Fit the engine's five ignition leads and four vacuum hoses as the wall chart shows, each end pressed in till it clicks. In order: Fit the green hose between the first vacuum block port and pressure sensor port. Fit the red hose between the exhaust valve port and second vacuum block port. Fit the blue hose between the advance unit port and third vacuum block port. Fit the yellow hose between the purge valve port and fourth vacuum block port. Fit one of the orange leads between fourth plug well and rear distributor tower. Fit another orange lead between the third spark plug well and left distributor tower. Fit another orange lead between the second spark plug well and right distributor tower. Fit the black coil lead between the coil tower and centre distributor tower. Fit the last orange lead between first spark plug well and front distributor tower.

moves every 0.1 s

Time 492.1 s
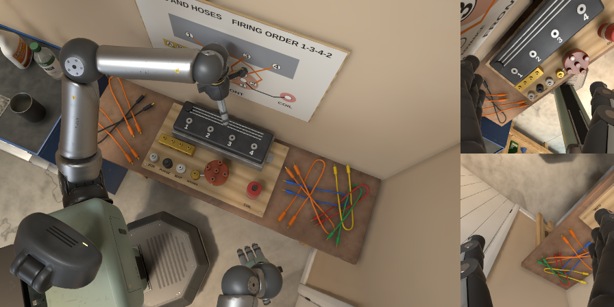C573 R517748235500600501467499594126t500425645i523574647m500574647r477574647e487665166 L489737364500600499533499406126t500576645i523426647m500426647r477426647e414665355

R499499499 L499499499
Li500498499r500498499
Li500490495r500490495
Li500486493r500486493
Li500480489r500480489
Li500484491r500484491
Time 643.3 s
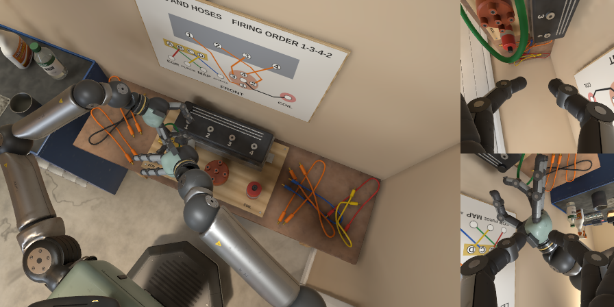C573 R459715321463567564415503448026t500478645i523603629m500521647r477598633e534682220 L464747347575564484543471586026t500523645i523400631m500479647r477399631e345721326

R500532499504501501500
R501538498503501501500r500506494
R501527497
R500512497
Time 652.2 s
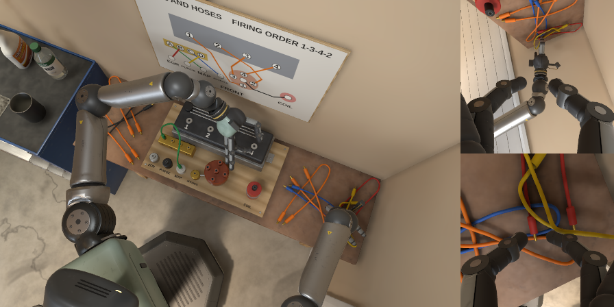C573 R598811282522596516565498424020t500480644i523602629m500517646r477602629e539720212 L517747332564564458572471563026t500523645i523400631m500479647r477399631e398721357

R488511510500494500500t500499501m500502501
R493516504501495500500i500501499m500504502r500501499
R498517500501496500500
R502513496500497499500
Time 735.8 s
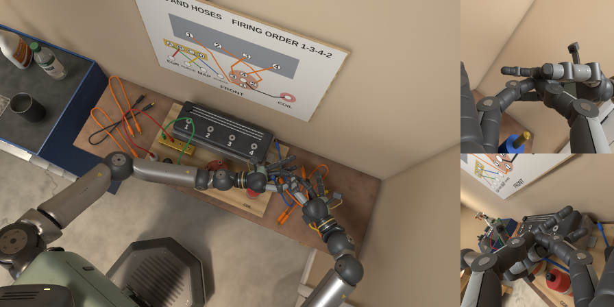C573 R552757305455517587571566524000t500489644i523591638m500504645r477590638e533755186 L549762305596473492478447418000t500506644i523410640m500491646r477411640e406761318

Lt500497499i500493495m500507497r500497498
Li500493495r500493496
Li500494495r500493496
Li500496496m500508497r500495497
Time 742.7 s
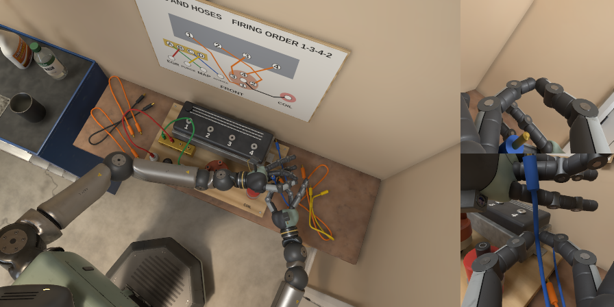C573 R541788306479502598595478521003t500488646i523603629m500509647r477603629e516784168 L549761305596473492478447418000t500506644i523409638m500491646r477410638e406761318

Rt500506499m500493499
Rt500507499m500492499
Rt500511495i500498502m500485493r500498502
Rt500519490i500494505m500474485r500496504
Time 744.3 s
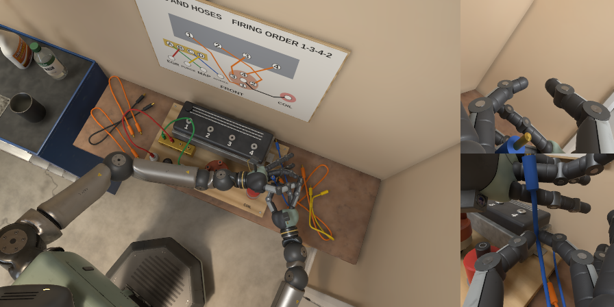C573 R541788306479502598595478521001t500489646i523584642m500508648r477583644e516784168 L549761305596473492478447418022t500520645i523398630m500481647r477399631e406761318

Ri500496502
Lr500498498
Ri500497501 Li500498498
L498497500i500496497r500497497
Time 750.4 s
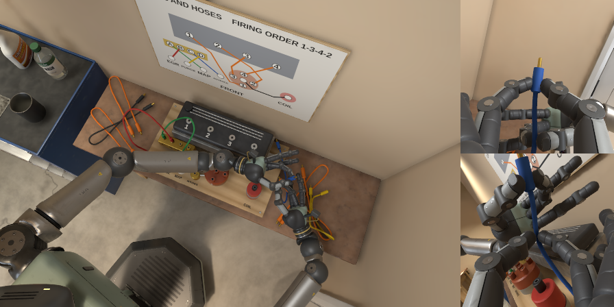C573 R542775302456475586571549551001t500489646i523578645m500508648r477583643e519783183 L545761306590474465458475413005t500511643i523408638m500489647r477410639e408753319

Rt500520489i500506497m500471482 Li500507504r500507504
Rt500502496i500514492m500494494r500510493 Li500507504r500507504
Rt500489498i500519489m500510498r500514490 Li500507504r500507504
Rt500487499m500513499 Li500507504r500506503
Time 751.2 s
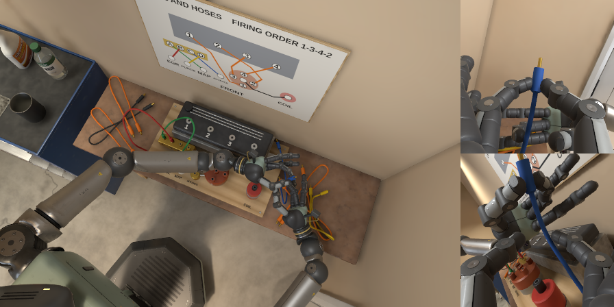C573 R542775302456474586571549551031t500476645i523602629m500525646r477598633e519783183 L545761306590474465458475413005t500511643i523422645m500489647r477421645e408754319

R504504487t500501500m500498500
R510508475m500496500r500504496
R514514469500501497500
R514518469502502491500m500497500 L499497500
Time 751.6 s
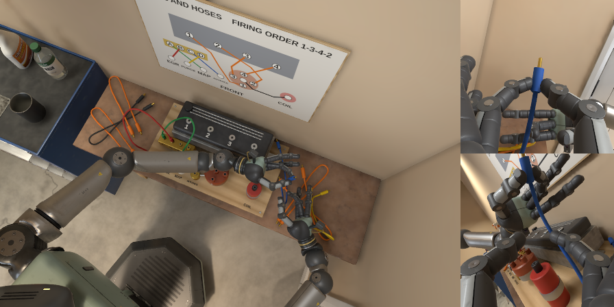C573 R547780292456476587573546550028t500477645i523603629m500522646r477599632e520781177 L545761306590474465458475413005t500511643i523422645m500489647r477422645e408754319

R510513478504504478500r500503498e511481481 L502488504496501502500
R506504488506507466500 L505478509491503504500
R503498493507507460500r500504496 L508469512487505507500
R502498494507505459500r500502498 L511463514482506510500
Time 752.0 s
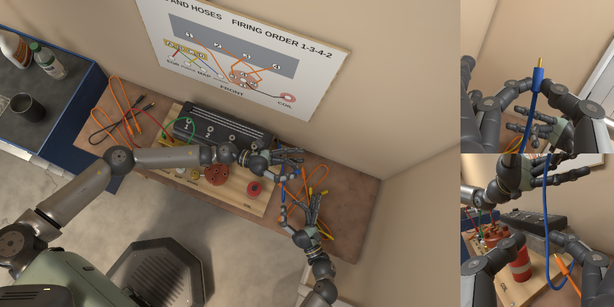C573 R551783287455490589589500545026t500477645i523603629m500521646r477601630e524773168 L549752310590475464456459420005t500511643i523422645m500489647r477422645e410750319

R502497494507503458500 L514455516476507513500
R502497494507502458500 L516451518472507515500
R502496494507500458500 L516449515473507515500
R502496495507498458500 L513451510477506513500t500463474m500554445
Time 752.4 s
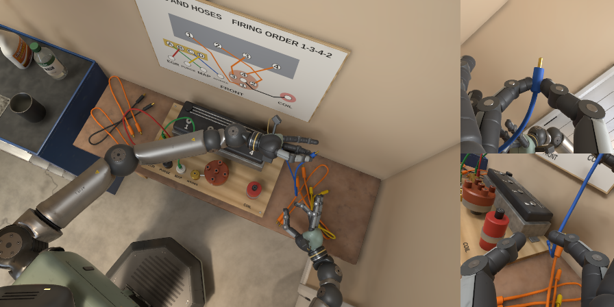C573 R553783284456509590571443540026t500477645i523603629m500521646r477602629e528762162 L557731317590480462462424448005t500511643i523422645m500489647r477422645e415740317

R502496495507496458500 L509457502483504510500
R502496496506494459500 L506465495490502506500
R501495496506492459500 L502473489
R502495496506491460500 L499480487499499501500
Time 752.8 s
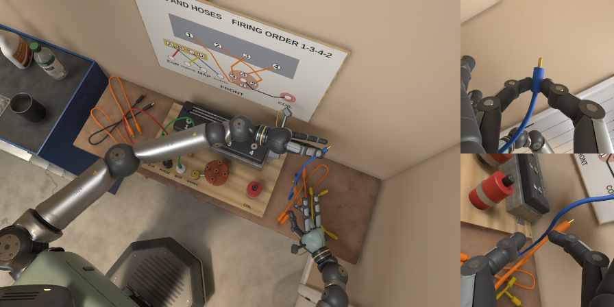C573 R554782283459526587521409537026t500477645i523603629m500521646r477602629e531751160 L560718315591483462467415459005t500511643i523422645m500489647r477422645e419732315

R501495496506489460500 L498485488
R501495496505487460500 L498487489
R502495496504485461500 L498490490
R502495496504483461500 L498492492
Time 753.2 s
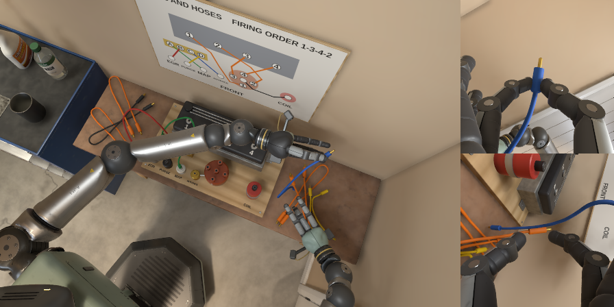C573 R556780281462543582460413528026t500477645i523603629m500521646r477602629e533743160 L560714310591483462467415459005t500511643i523422645m500489647r477422645e417729316

R502496496504482462500 L498495496
R502496496504480462500
R502496496503479463500
R502496496503478465500 Lm500554444
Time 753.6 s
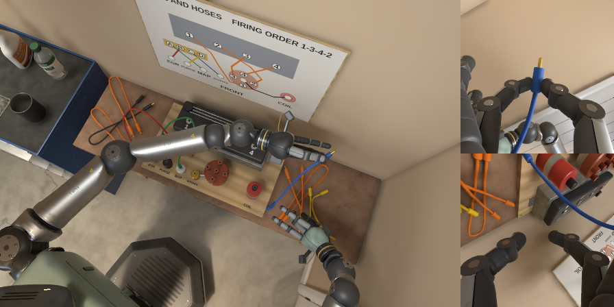C573 R558780279468559574415448504026t500477645i523603629m500521646r477602629e535736163 L560713310591483462467415459005t500511643i523422645m500489647r477422645e417728316

R503497496502476466500
R504499495501474467500
R504503494500475470500
R504510494500478474500
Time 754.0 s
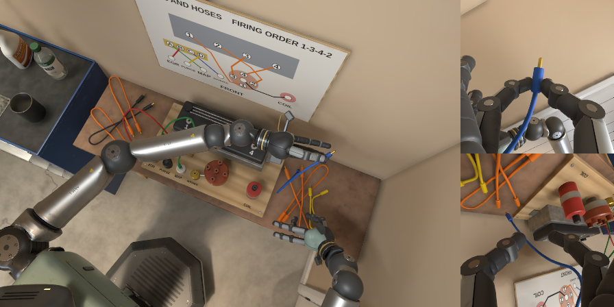C573 R560781276473572564405491469026t500477645i523603629m500521646r477602629e536730168 L560713310591483462467415459005t500511643i523422645m500489647r477422645e417728316

R502520496500487485500
R500526498500495495500e501504505
R498518499
R498505500
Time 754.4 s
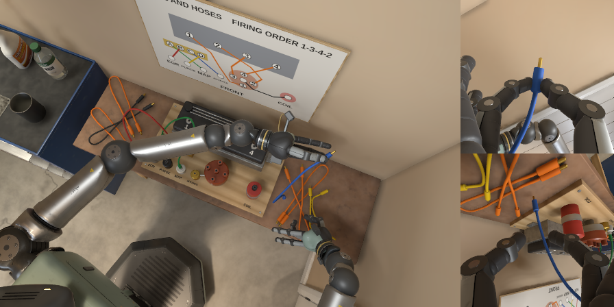C573 R561790276474574562408500461026t500477645i523603629m500521646r477602629e536731169 L560713310591483462467415459005t500511643i523422645m500489647r477422645e417728316

hold
hold
hold
hold
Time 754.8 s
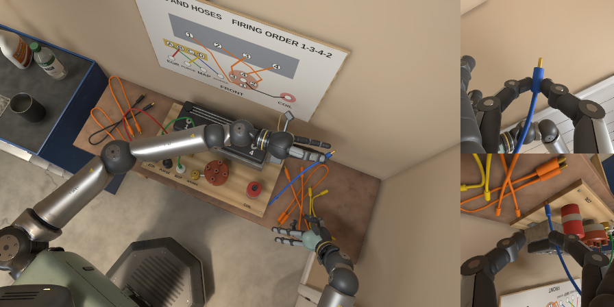C573 R561790276474574562408500462026t500477645i523603629m500521646r477602629e536731169 L560713310591483462467415459005t500511643i523422645m500489647r477422645e417728316

Lt500464475m500554443
hold
hold
hold
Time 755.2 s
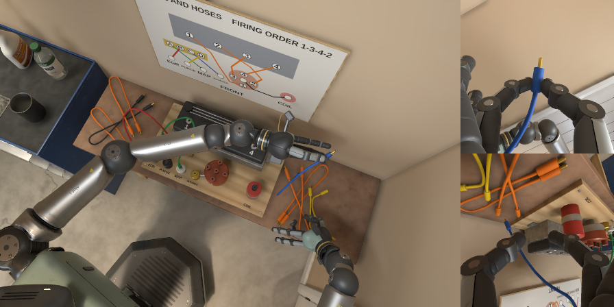C573 R561790276474574562408499462026t500477645i523603629m500521646r477602629e536731169 L560713310591483462467415459005t500511643i523422645m500489647r477422645e417728316

hold
hold
hold
hold
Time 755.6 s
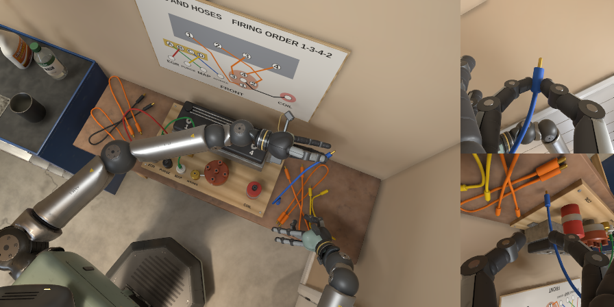C573 R561790276474574562408499462026t500477645i523603629m500521646r477602629e536731169 L560713310591483462467415459005t500511643i523422645m500489647r477422645e417728316

hold
hold
hold
hold
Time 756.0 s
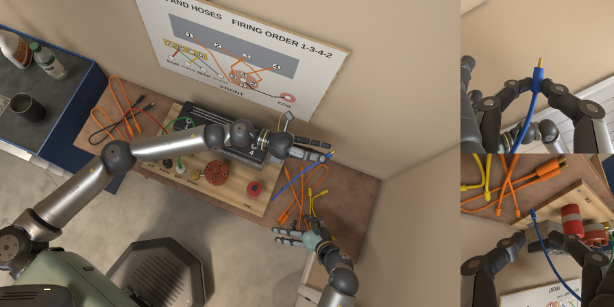C573 R561790276474574562408499462026t500477645i523603629m500521646r477602629e536731169 L560713310591483462467415459005t500511643i523422645m500489647r477422645e417728316

hold
hold
hold
hold
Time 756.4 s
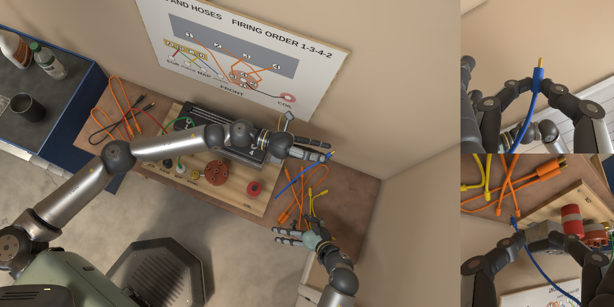C573 R561790276474574562408499462026t500477645i523603629m500521646r477602629e536731169 L560713310591483462467415459005t500511643i523422645m500489647r477422645e417728316

hold
hold
Lt500464476m500554442
hold
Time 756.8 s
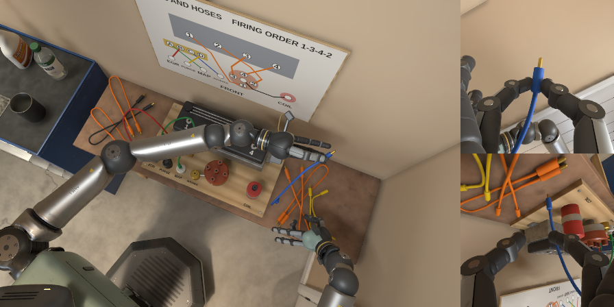C573 R561790276474574562408499462026t500477645i523603629m500521646r477602629e536731169 L560713310591483462467415459005t500511643i523422645m500489647r477422645e417728316

hold
hold
hold
hold
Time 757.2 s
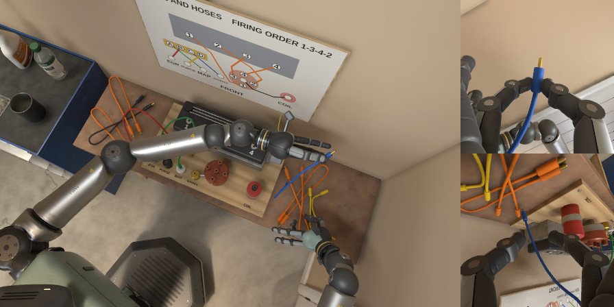C573 R561790276474574562408499462026t500477645i523603629m500521646r477602629e536731169 L560713310591483462467415459005t500512644i523422645m500489647r477422645e417728316

hold
hold
hold
hold
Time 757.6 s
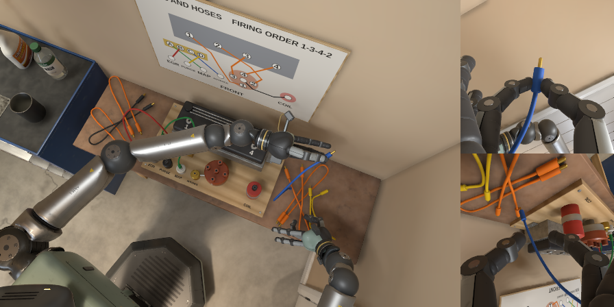C573 R561790276474574562408499462026t500477645i523603629m500521646r477602629e536731169 L560713310591483462467415459005t500512644i523422645m500489647r477422645e417728316

hold
hold
hold
hold
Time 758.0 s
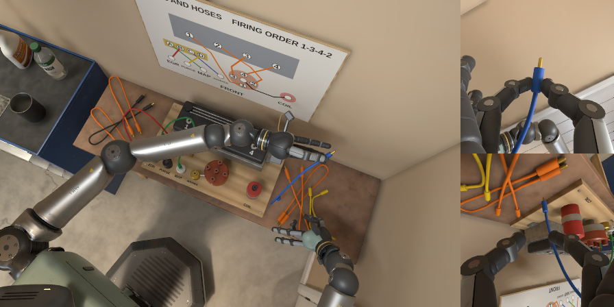C573 R561790276474574562408499462026t500477645i523603629m500521646r477602629e536731169 L560713310591483462467415459005t500512644i523422645m500489647r477422645e417728316

hold
hold
hold
hold
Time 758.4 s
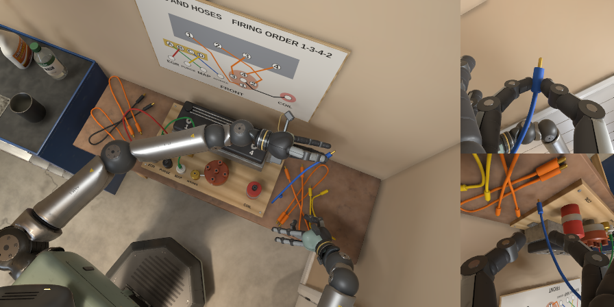C573 R561790276474574562408499462026t500477645i523603629m500521646r477602629e536731169 L560713310591483462467415459005t500512644i523422645m500489647r477422645e417728316

Lm500554441
hold
hold
hold
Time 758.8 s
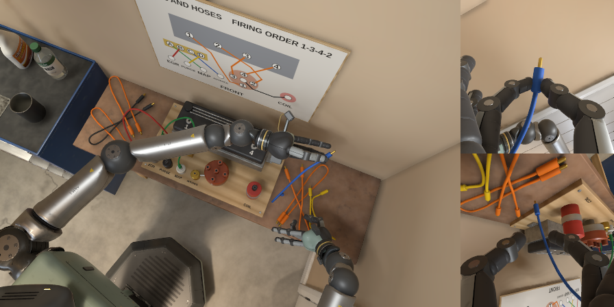C573 R561790276474574562408499462026t500477645i523603629m500521646r477602629e536731169 L560713310591483462467415459005t500512644i523422645m500489647r477422645e417728316

hold
hold
hold
hold
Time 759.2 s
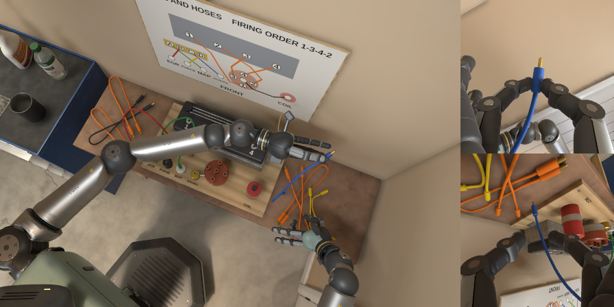C573 R561790276474574562408499462026t500477645i523603629m500521646r477602629e536731169 L560713310591483462467415459005t500512644i523422645m500489647r477422645e417728316

hold
hold
hold
hold
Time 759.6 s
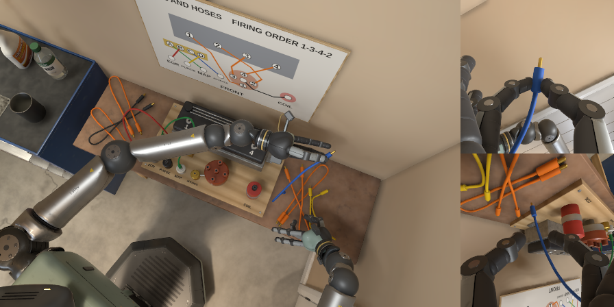C573 R561790276474574562408499462026t500477645i523603629m500521646r477602629e536731169 L560713310591483462467415459005t500512644i523422645m500489647r477422645e417728316

hold
hold
hold
hold
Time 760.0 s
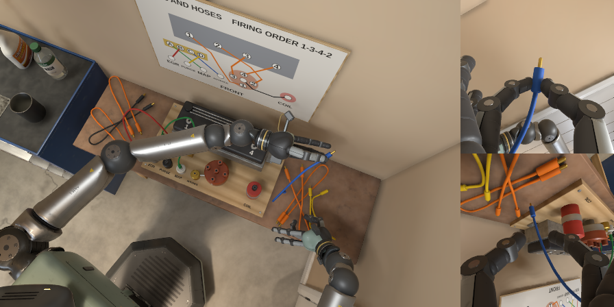C573 R561790276474574562408499462026t500477645i523603629m500521646r477602629e536731169 L560713310591483462467415459005t500512644i523422645m500489647r477422645e417728316

hold
hold
hold
hold
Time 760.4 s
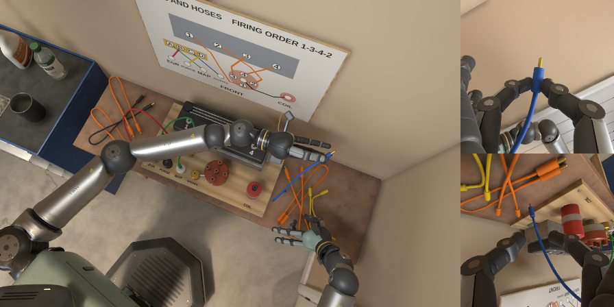C573 R561790276474574562408499462026t500477645i523603629m500521646r477602629e536731169 L560713310591483462467415459005t500512644i523422645m500489647r477422645e417728316

Lt500465477m500554440
hold
R499505503501500499500
R499516508503500499500
R498528513505500500500
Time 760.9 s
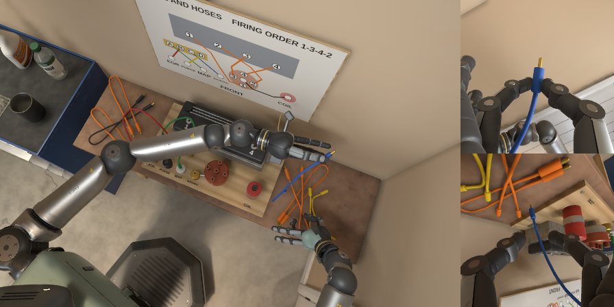C573 R561793277474573563408501462026t500477645i523603629m500521646r477602629e536733170 L560713310591483462467415459005t500512644i523422645m500489647r477422645e417728316

R497536516507500500500
R495539520508500500500
R494539524509500499500
R491529528507501499500
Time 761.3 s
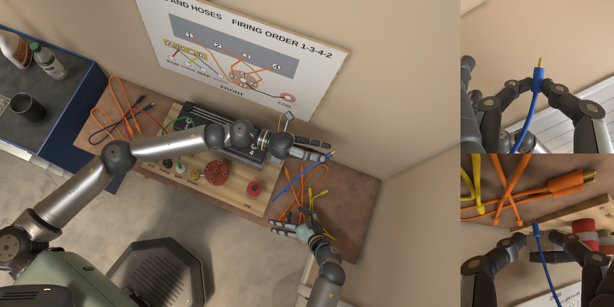C573 R560810286474566571408505461026t500477645i523603629m500521646r477602629e535742174 L560713310591483462467415459005t500512644i523422645m500489647r477422645e417728316

R487513530504501499500
R486500529
R488496525
R489496520
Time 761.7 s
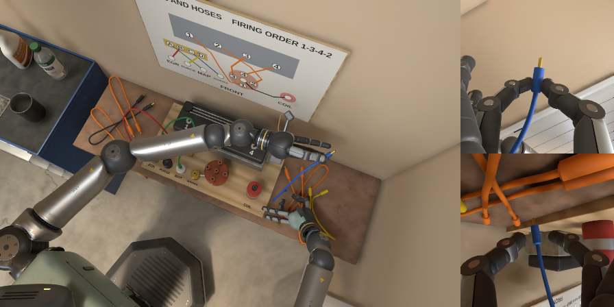C573 R555813299475564573408507462026t500477645i523603629m500521646r477602629e535746182 L560713310591483462467415459005t500512644i523422645m500489647r477422645e417728316

R491496516
R494497511
R496498505
hold
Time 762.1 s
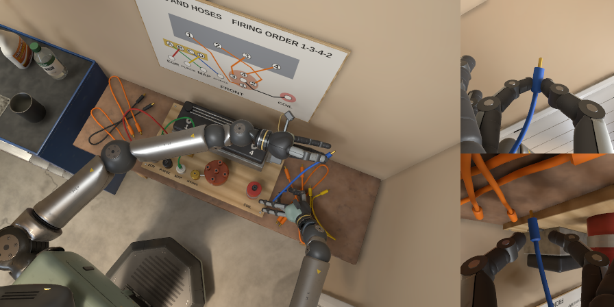C573 R553812304475564573408507462026t500477645i523603629m500521646r477602629e535747185 L560713310591483462467415459005t500512644i523422645m500489647r477422645e417728316

hold
hold
hold
R499500502502501495500
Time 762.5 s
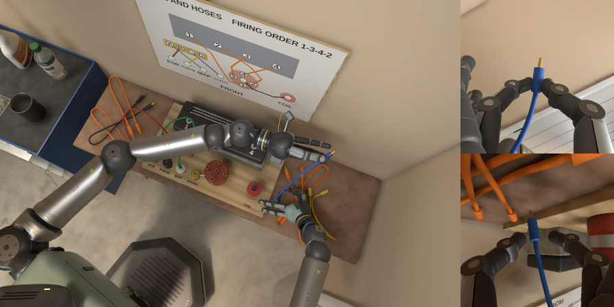C573 R553812304475564573408507462026t500477645i523603629m500521646r477602629e535747185 L560713310591483462467415459005t500512644i523422645m500489647r477422645e417728316

R498501504504501491500 Lm500554439
R498499503504501493500
hold
hold
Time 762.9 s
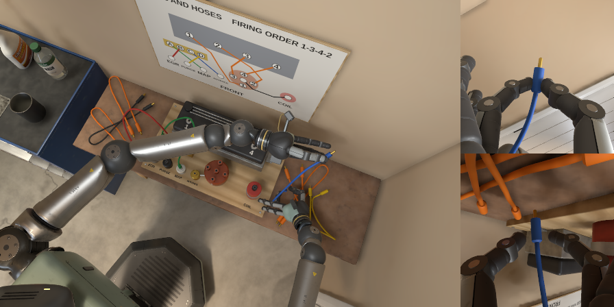C573 R553813305482562576408517464026t500477645i523603629m500521646r477602629e535748183 L560713310591483462467415459005t500512644i523422645m500489647r477422645e417728316

hold
Rt500503500m500498500
Rt500504500m500496500
Rt500504500
Rt500504500m500496500
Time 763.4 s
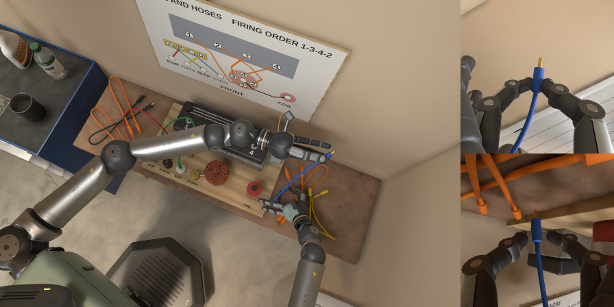C573 R553813305482562576408517464020t500481645i523603629m500518646r477602629e535748183 L560713310591483462467415459005t500512644i523422645m500489647r477422645e417728316

Rt500504500m500496500
Rt500504500m500496500
Rt500504500m500496500
Rt500504500m500496500
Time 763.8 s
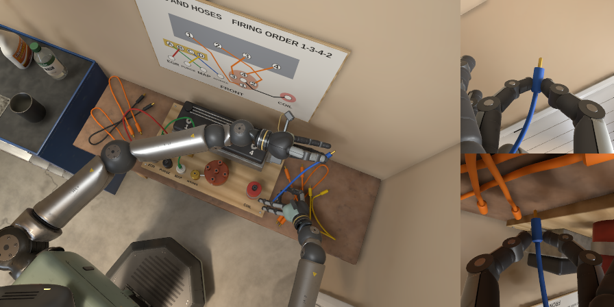C573 R553813305482562576408517464012t500484645i523603629m500514646r477602629e535748183 L560713310591483462467415459005t500512644i523422645m500489647r477422645e417728316

Rt500504500m500496500
Rt500506498i500499501m500490496
Rt500522488i500496503m500466479r500495504
Rt500535476i500494505m500451458r500494505
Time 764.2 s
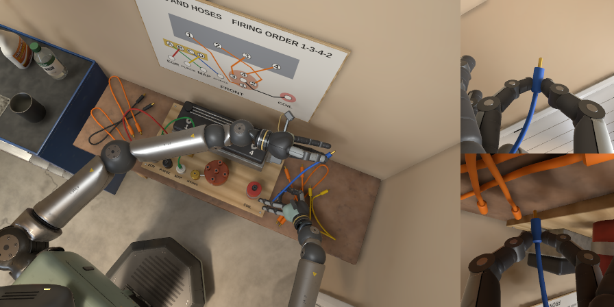C573 R553813305482562576408517464006t500487644i523601631m500511645r477600631e535748183 L560713310591483462467415459005t500512644i523422645m500489647r477422645e417728316

Rt500539471i500494505m500449451r500494505
Ri500494505m500449452r500494505
Rt500537473i500494505r500494505
Ri500493505r500493505
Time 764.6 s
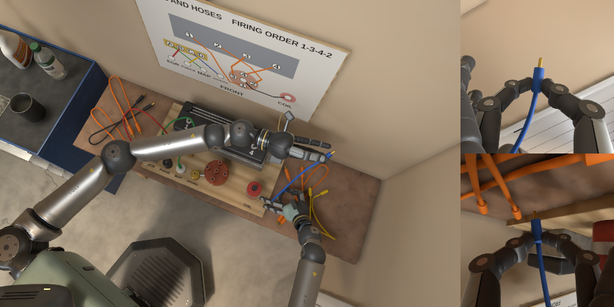C573 R553813305482562576408517464005t500489643i523594636m500511645r477594637e535748183 L560713310591483462467415459005t500512644i523422645m500489647r477422645e417728316

Ri500493505r500493504
R498490500r500494504 L492502501498500501500
R498474500i500495503r500494504 L481507505496500503500t500465478m500554438
R497457500i500497501r500493504 L471502511494501505500
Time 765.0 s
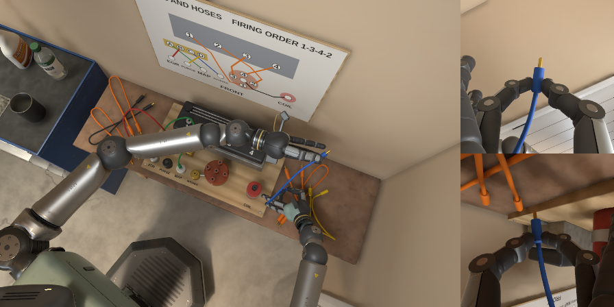C573 R553806305482562576408517464005t500489643i523587641m500511645r477586642e535746182 L556715311592485463470412462005t500512644i523422645m500490647r477422645e413729320

R495445501i500498501r500496502e504475498 L465487515491501507500
R491439503499500500500i500497501e503473502 L460473518489501509500e466480522
R487439504498500501500i500495502r500498500 L456467521489500510500
R484440506498500501500 L452465524488500511500
